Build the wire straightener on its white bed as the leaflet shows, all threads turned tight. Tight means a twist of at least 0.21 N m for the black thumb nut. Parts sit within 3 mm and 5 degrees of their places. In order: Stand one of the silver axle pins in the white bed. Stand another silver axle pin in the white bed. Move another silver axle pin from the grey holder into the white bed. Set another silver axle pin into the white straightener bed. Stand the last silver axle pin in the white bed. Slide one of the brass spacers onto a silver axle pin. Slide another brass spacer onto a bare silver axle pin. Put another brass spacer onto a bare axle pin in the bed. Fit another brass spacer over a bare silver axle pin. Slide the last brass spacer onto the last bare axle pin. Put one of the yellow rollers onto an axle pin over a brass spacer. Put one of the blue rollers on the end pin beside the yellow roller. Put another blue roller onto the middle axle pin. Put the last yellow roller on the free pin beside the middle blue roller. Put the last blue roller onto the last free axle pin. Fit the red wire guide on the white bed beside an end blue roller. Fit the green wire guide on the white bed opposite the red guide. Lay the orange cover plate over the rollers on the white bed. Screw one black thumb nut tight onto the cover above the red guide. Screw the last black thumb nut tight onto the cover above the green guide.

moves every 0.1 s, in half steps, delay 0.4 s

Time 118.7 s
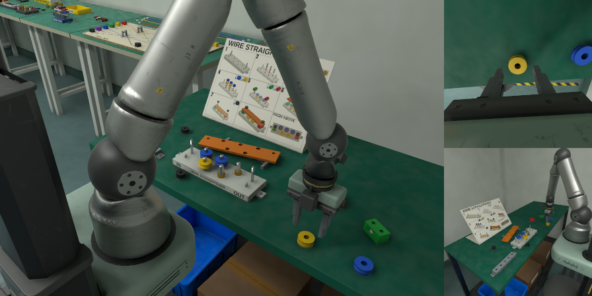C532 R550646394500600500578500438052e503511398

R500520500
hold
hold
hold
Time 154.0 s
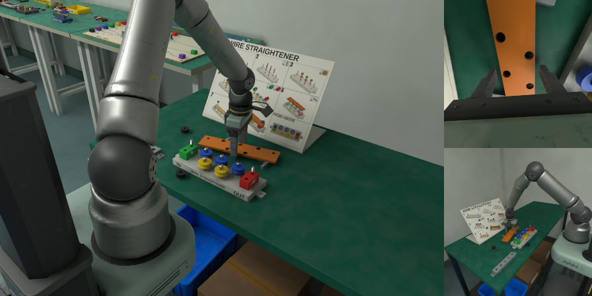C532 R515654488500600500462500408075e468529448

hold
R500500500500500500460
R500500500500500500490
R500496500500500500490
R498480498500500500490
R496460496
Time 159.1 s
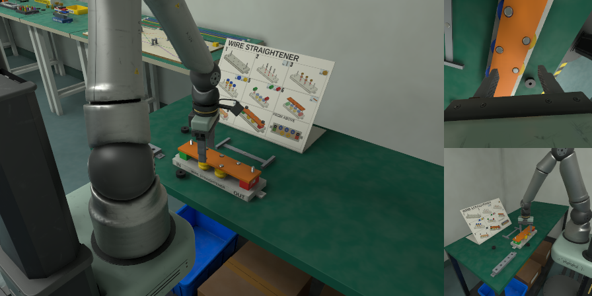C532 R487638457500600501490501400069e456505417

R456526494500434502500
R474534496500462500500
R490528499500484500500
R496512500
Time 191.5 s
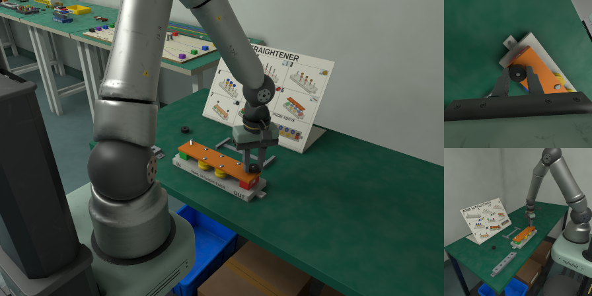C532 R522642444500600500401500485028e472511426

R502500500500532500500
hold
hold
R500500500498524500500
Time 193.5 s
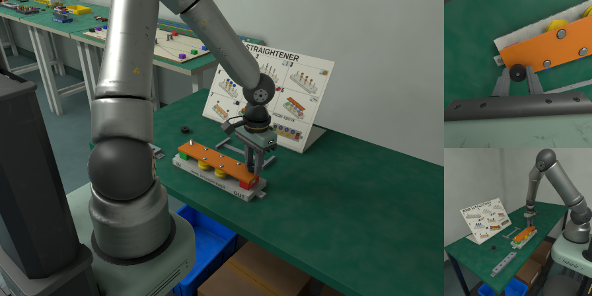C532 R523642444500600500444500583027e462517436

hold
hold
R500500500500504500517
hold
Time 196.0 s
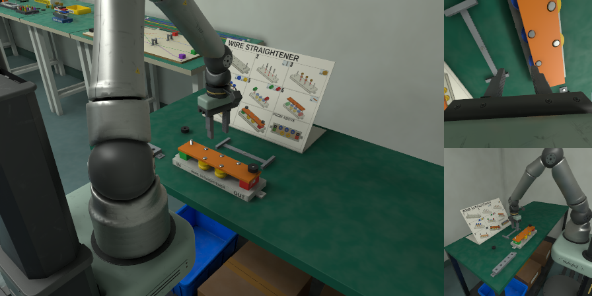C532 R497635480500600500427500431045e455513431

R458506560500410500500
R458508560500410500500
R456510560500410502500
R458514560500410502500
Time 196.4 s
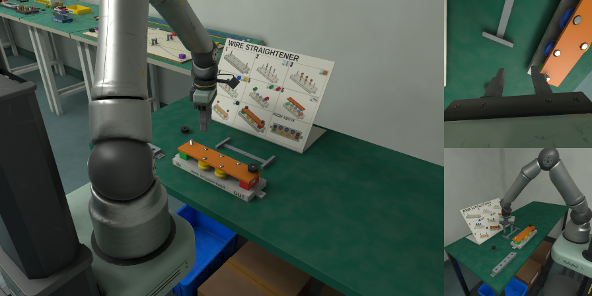C532 R488635494500600500489500401045e456516435

R458522560500410500500
R461528557500416500500
R472536542500440500500
R484538521502468500500
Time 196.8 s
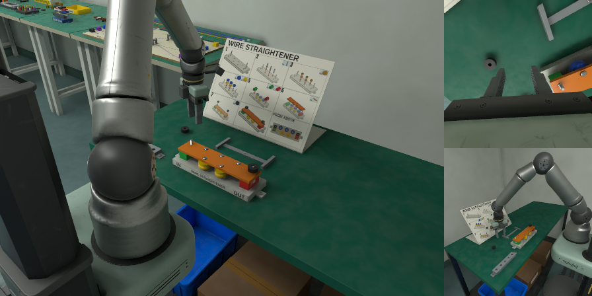C532 R478637507500600500556500417045e458521441

R493524507502486500500
hold
hold
hold
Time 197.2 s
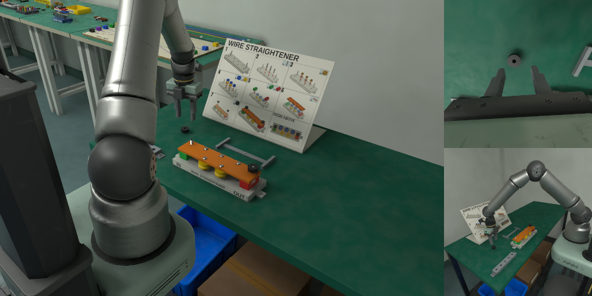C532 R470643519500600499593499463045e461529449

R500522500
R500542500
R500544500
R500534500
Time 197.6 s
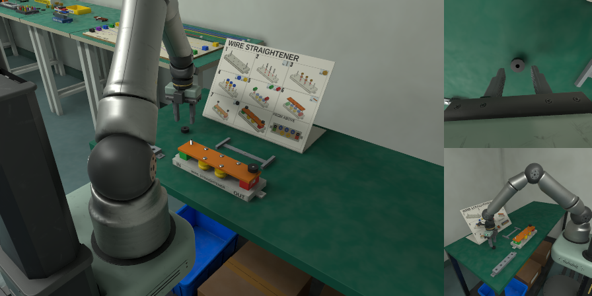C532 R469646520500600500595500469045e461531450

R500520500
hold
hold
R500500500500500500460
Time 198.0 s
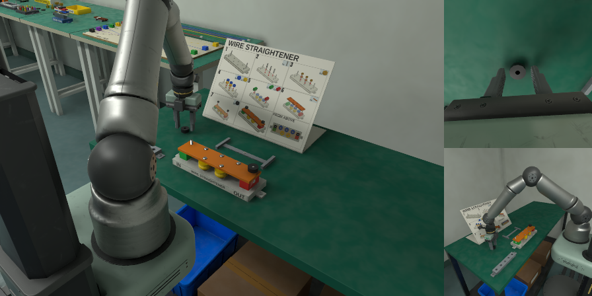C532 R469655520500600500595500469045e461535454

R500500500500500500460
R498500500500500500469
hold
R500496500
R502474498500494500500
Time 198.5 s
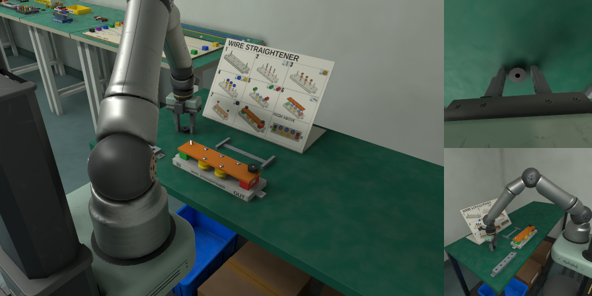C532 R469656520500600500595500468027e462536454

R503452492500484500500
R504434480500456500500
R507428470500428500500
R509440465500414500500
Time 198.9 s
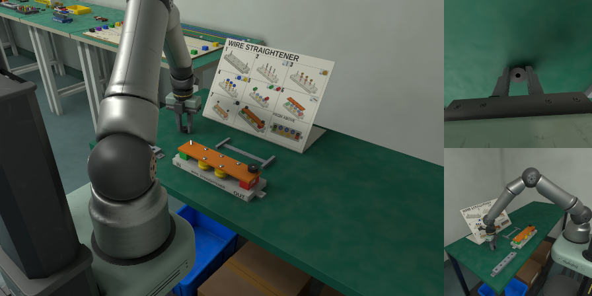C532 R469655520500600500595500469027e461536454

R508460461498410500500
R508472461498408500500
R507478463500406500500
R509484463500406500500
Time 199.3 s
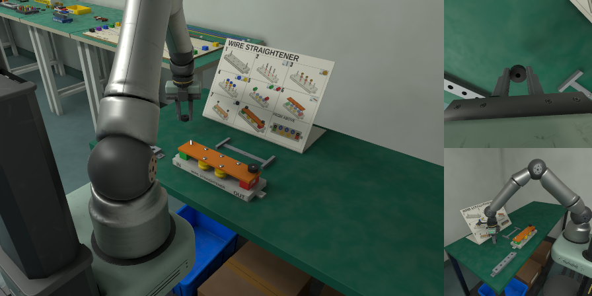C532 R471639514500600501598500518027e467524443

R510486461500406500500e523480468
R508490461500408500500
R507492463500408500500
R509496463498406500500
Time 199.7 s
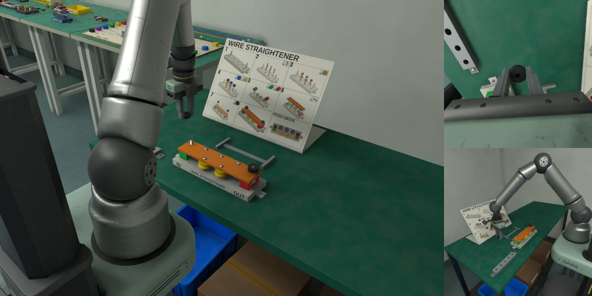C532 R472635507500600501569499573027e472519437

R510496461498406500500
R508498461500408500500
R508500461500408500500
R507500463500406500500
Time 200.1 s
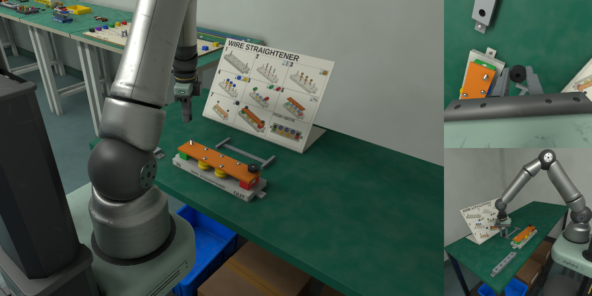C532 R475632497500600500494500600027e480514429

R509502463500406502500
R510504461500406502500
R507506463500410500500
R507514468500426500500
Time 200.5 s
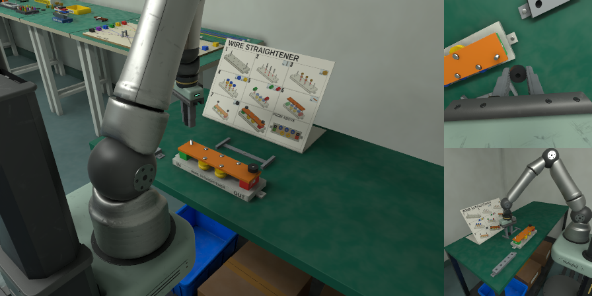C532 R476632489500600500437500577027e484513423

R506522478500448500500
R503516490500472500500
hold
hold
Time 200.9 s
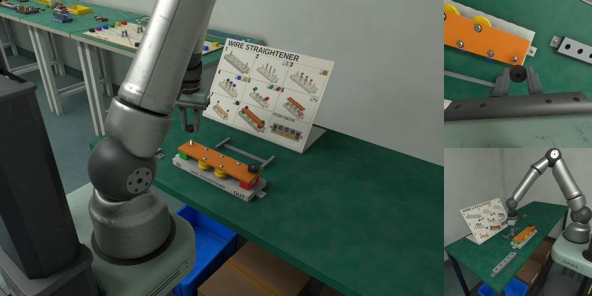C532 R478633481500600500402500519027e491512417

hold
R500504498
R500510498
R498516500
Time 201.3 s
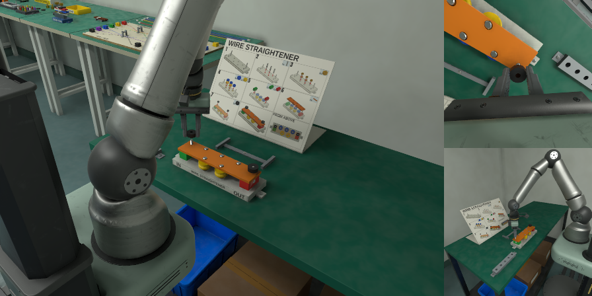C532 R479636479500600500400500501027e495513417

R500518500
R500520500
R500518500
R500510500
hold
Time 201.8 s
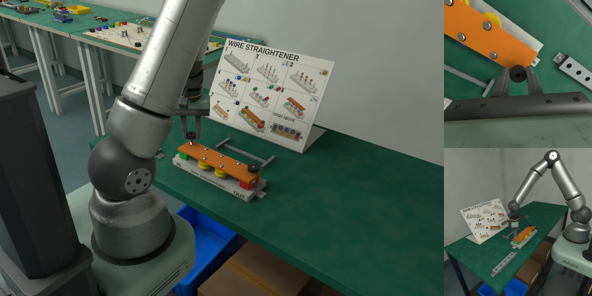C532 R478638479500600500400500501027e495515419

hold
R500504500500546500500
R500504500500592500500
R500504500500608500500
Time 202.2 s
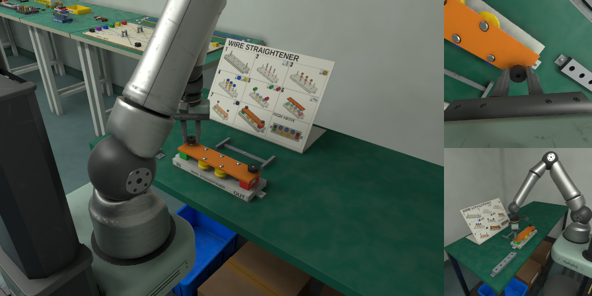C532 R478641479500600500400500501027e496515420

R502504500498610500500
R502504500498610500500
R502504500500610500500
R502504500500610500500
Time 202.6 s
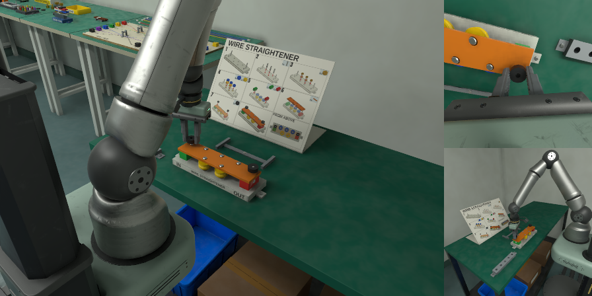C532 R478641479500600500410499544027e492514421

R502504500498610500500
R502504498498610500500e461494510
R502504498500610500500
R502504498500610500500
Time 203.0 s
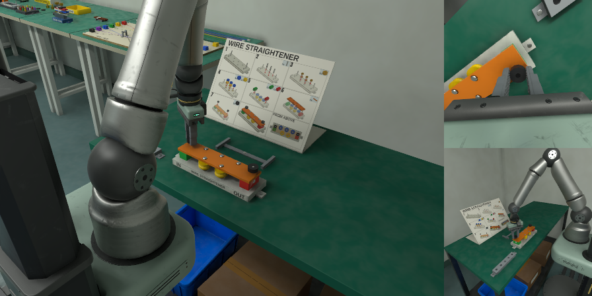C532 R478641479500600500472500596027e484512422

R502504498498610500500
R502504498498610500500
R502504498500612500500
R502504498500610500500
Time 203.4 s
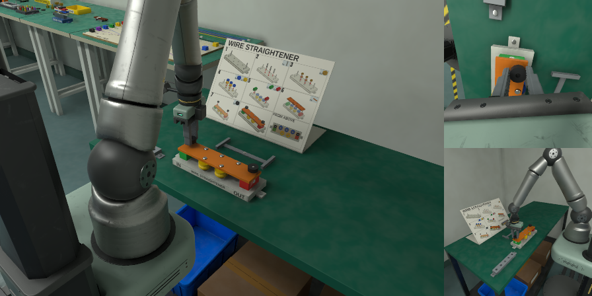C532 R478641479500600500552500585027e476510424

R500504498498610500500
R500504498498610500500
R500504498500610500500
R500504498500610502500
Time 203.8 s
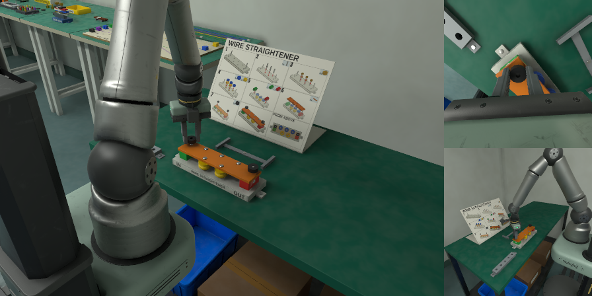C532 R478641479500600501598500518027e469510425

R500504498500610502500
R500504498500610500500
R500504498500610502500e461508510
R500504498500610502500
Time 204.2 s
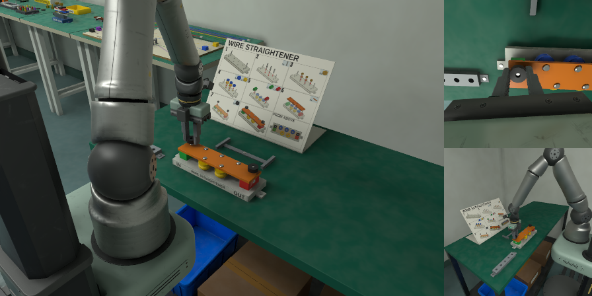C532 R478641479500600500580500440027e462510427

R500504498500610500500
R500504498500610500500
R500504500500610500500
R500504500500610500500
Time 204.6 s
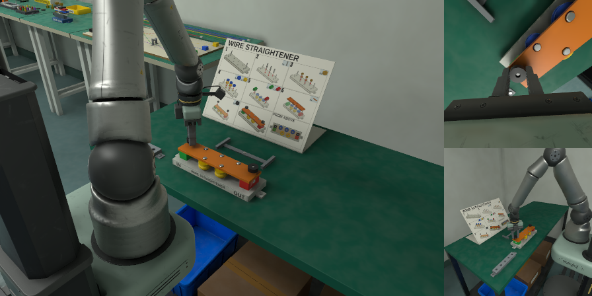C532 R478641479500600500509500400027e454511428

R500504500500612500500
R500504500500610500500
R500504500500610500500
R500504500500610500500
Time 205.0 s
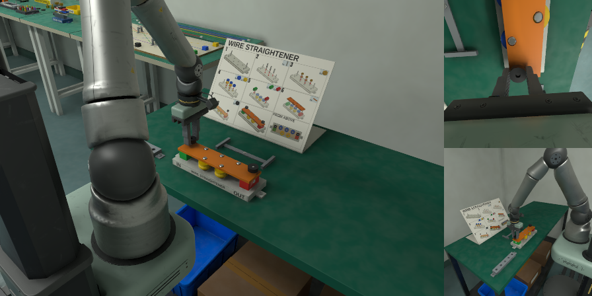C532 R478641479500600500425500434027e444514431

R500504500500602500500
R500504500500564500500
R502502500500524500500
hold
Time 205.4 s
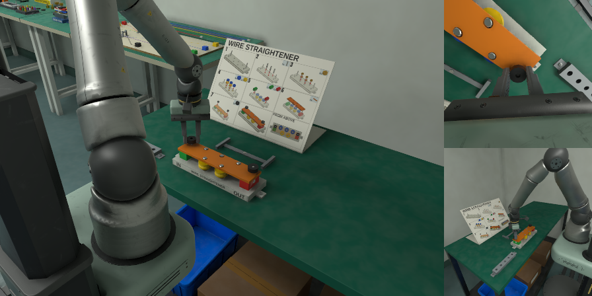C532 R478641479500600500401500512027e435517433

hold
R502502500500500500511
hold
hold
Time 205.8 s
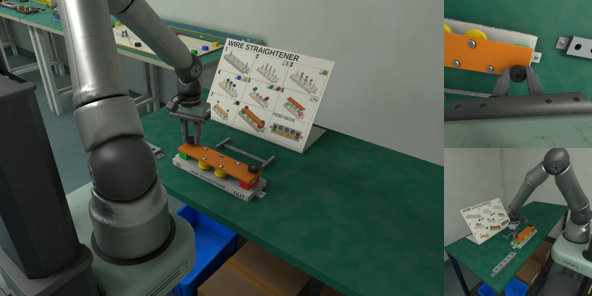C532 R478641479500600500408500540027e432519434

R498502500
R498500500500492500500
R500500500500454500500
R500500500500412500500
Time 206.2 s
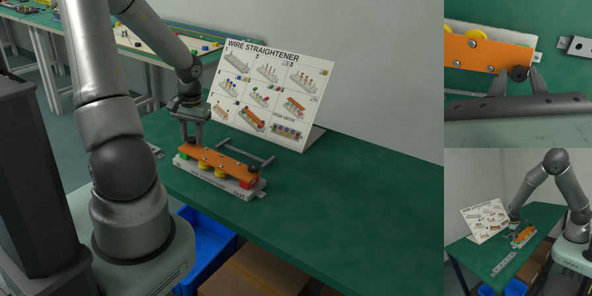C532 R479642479500600500408500540038e432519434

R500500500500394500500
R500500500500392500500
R500500500500392502500
R500498500500394502500
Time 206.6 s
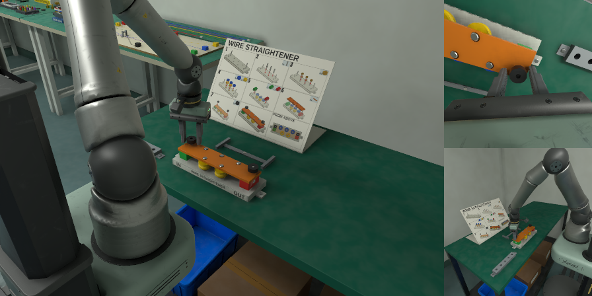C532 R478642479500600500401500516038e434518434

R500498500500394500500
R500500500500392500500
R500500500500392500500
R500500500500392500500e531492493
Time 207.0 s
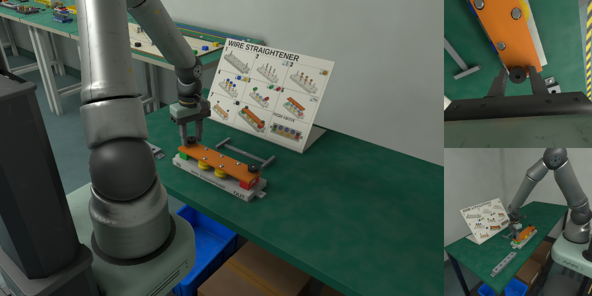C532 R478642479500600500422500437038e443514431

R500500500500392500500
R500500500500392502500
R500500500500392502500
R500500500500392500500
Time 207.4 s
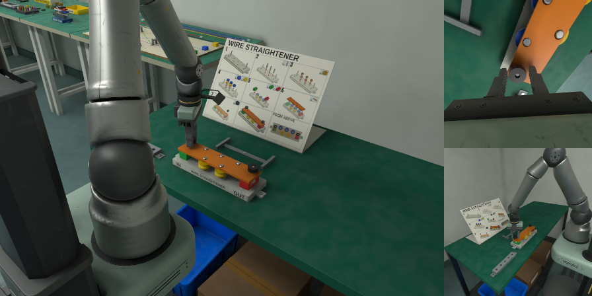C532 R478641479500600500504500400038e453512429

R500500500502392500500
R500500500500392500500
R500500500500392500500
R500500502500392500500
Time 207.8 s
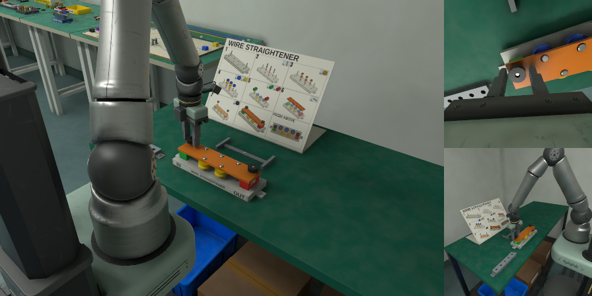C532 R478642479500600500570500429038e459511428

R502500500500394500500e525500494
R500500500500392500500
R498500500500392500500
R500500498500392500500
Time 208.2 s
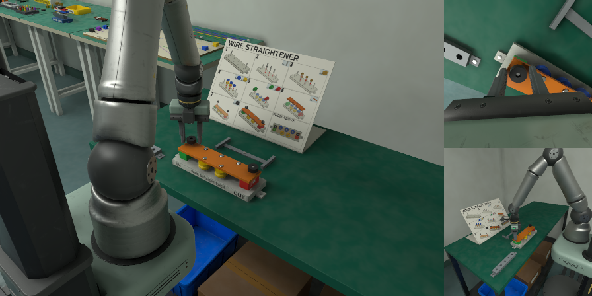C532 R478641479500600500599500515038e468510426

R500500500500392500500
R500500500500392500500
R500500500500392500500
R500500500500392500500
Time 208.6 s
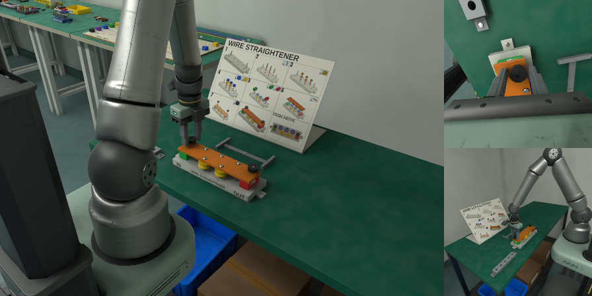C532 R478641479500600500555500583038e475511424

R500500500500394502500
R500500500500394502500
R500500500502392500500e531506493
R500500500502392500500
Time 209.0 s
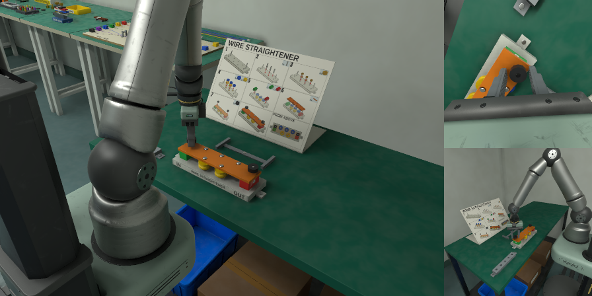C532 R478641479500600500485500599038e480511423

R500500500500392500500
R502500500500400500500
R500500500500438500500
hold
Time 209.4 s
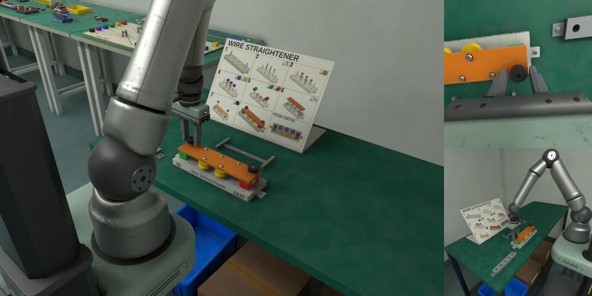C532 R478641479500600500412500547038e490514421

hold
hold
R500500500500500500462
hold
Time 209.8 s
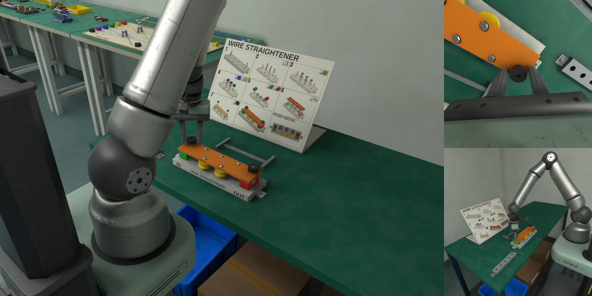C532 R478641479500600500400500500038e495515420

hold
hold
R500500500500508500500
R500500500500548500500
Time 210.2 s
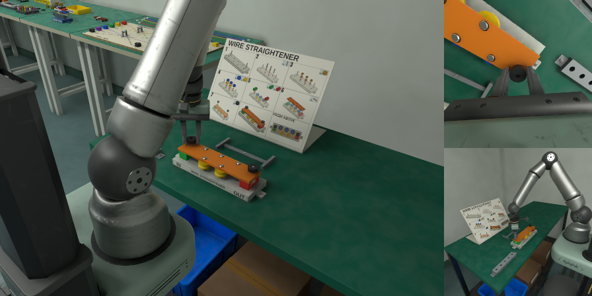C532 R478641479500600500400500500029e495516420

R500500500500588500500
R500500500500604500500
R500500500500608500500
R500500500500608500500
R500500500500608500500
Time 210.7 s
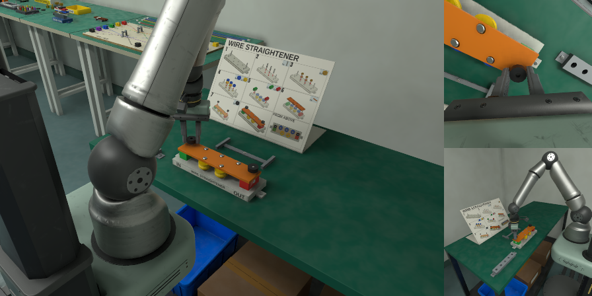C532 R478641479500600500401500516029e494515421

R500500500500608500500
R500500500500608500500
R500500500500608500500
R500500500500608500500e461494507
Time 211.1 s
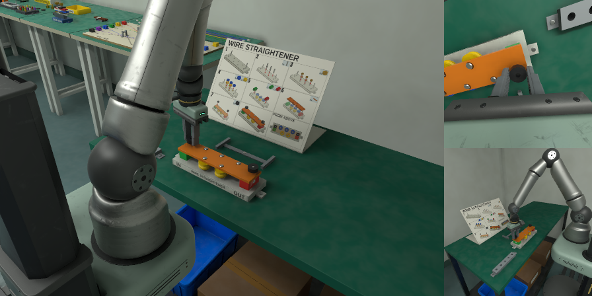C532 R478641479500600500444500583029e486512422

R500500500500608500500
R500500500500608500500
R500500500500608500500
R500500500500608500500
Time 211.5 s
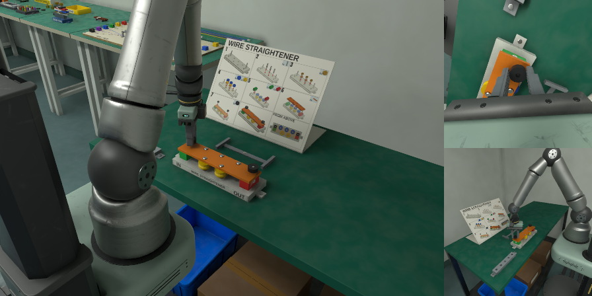C532 R478641479500600500535500594029e476511424

R500500500500608502500
R500500500500608500500
R500500500500608500500
R500500500500608502500
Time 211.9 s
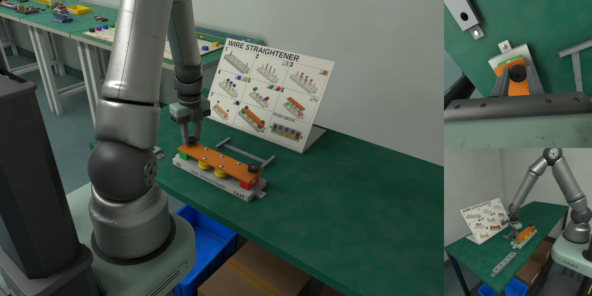C532 R478641479500600500593500537029e469510425

R500500500500608500500
R500500500500608500500
R500500500500608500500
R500500500500608500500e461506509
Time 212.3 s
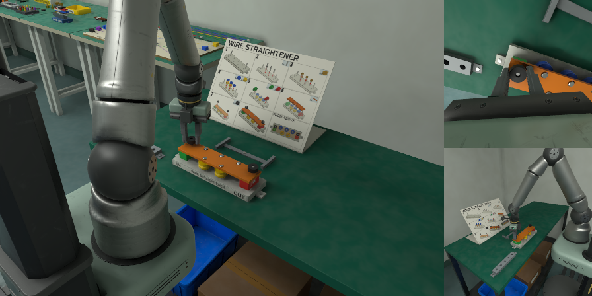C532 R478641479500600500590500456029e462510427

R500500500500608500500
R500500500500608500500
R500500500500608500500
R500500500500606500500
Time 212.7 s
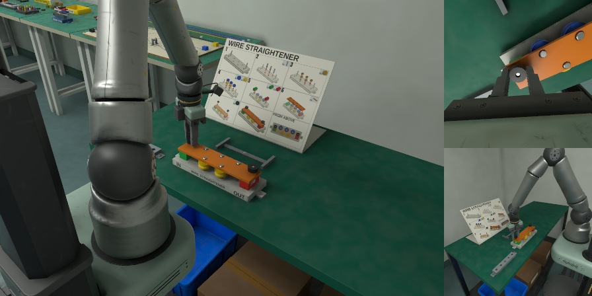C532 R478641479500600500528500404029e454511429

R500500500500608500500
R500500500500608500500
R500500500500608500500
R500500500500608500500
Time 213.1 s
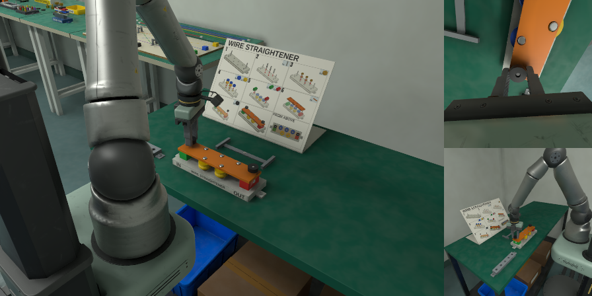C532 R478641479500600500456500410029e448513430

R500500500500608500500
R500500500500600500500e457522512
R500500500500562500500
hold
